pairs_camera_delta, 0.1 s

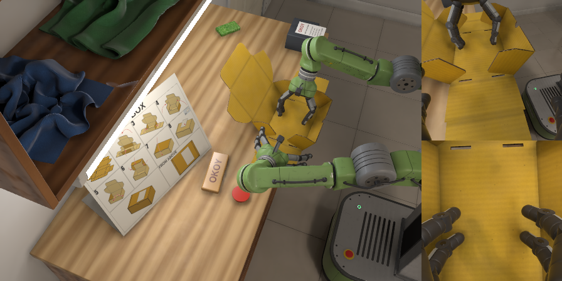R 299 -91 1448, -19 83 53, -89 -36 26, 72, tips 18 -44 146, 18 44 147, -18 44 147, -18 -45 147. L 234 19 1292, 46 -33 82, 83 50 -26, 126, tips 18 87 139, 18 -85 140, -18 -85 140, -18 85 140. Base. Camera 1999, 0 -59 -81

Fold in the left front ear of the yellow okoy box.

R: position x=+1 y=+11 z=+14 rotation rx=-0.3 ry=-0.1 rz=+0.2 grip=+1 thumb thumb_x=+0 thumb_y=-1 thumb_z=+0 index index_x=+0 index_y=+0 index_z=+0 middle middle_x=+0 middle_y=-5 middle_z=+1 ring ring_x=+0 ring_y=+19 ring_z=+0 | L: position x=+4 y=-10 z=+10 rotation rx=-2.0 ry=+5.2 rz=-10.0 thumb thumb_x=+0 thumb_y=+10 thumb_z=-7 index index_x=+0 index_y=-12 index_z=-8 middle middle_x=+0 middle_y=-12 middle_z=-8 ring ring_x=+0 ring_y=+12 ring_z=-8
